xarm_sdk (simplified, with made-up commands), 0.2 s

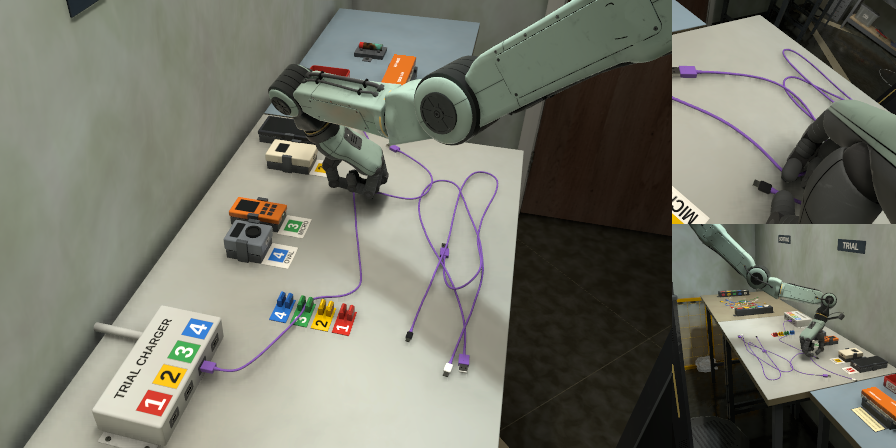R 426 -460 858, 7 -13 -99, -99 9 -9, 3, tips 22 40 129, 24 73 131, 8 53 89, -13 49 80. Base. Camera 458 606 1620, 0 -78 -62, -100 -1 1
arm.set_servo_cartesian([425.9, -460.2, 858.5, -175.1, -7.1, -95.6])
arm.set_gripper_position(23)
arm.move_thumb(22.1, 40.4, 128.6)
arm.move_index(23.9, 72.6, 130.9)
arm.move_middle(8.2, 52.6, 89.2)
arm.move_ring(-13.2, 48.7, 79.8)
base.move(0.0, 0.0, 0.0)

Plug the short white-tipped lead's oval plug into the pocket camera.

arm.set_servo_cartesian([425.4, -460.4, 851.3, -175.0, -7.2, -95.6])
arm.set_gripper_position(24)
arm.move_thumb(22.0, 41.2, 128.8)
arm.move_index(23.8, 72.6, 130.9)
arm.move_middle(8.2, 52.7, 89.4)
arm.move_ring(-13.2, 48.7, 79.9)
